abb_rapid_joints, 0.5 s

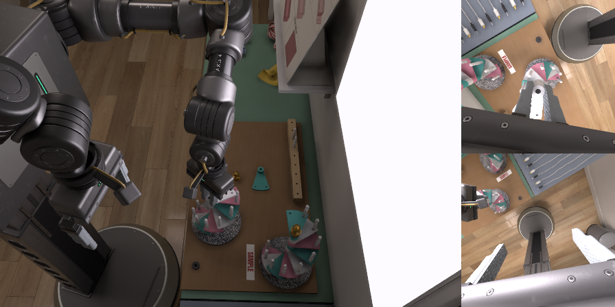R joints 155 14 -125 127 -40 42 -158, 369 -118 574, 0 0 -100, 0 -100 0, 110. L joints 94 16 -107 107 -68 1 65, 462 91 291, -3 -9 -100, -91 42 -1, 18. Torso joints 919. Base. Camera 651 -323 1140, -17 54 -82, 96 29 -1
T_ROB_R: MoveAbsJ [154.6,14.2,-124.8,126.9,-39.6,41.5,-157.8], vmax, fine, tool0;
T_ROB_R: g_MoveTo 110.0;
T_ROB_L: MoveAbsJ [94.3,16.4,-107.4,107.4,-68.4,1.1,65.3], vmax, fine, tool0;
T_ROB_L: g_MoveTo 18.4;
Set_torso [919.0];
Set_base [0.0,0.0,0.0];

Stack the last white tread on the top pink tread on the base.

T_ROB_R: MoveAbsJ [154.5,14.2,-124.8,127.1,-39.6,41.2,-157.7], vmax, fine, tool0;
T_ROB_L: MoveAbsJ [95.5,21.0,-111.2,113.8,-70.1,-2.7,68.5], vmax, fine, tool0;
T_ROB_L: g_MoveTo 0.0;
Set_torso [921.5];
Set_base [-0.2,0.0,0.0];
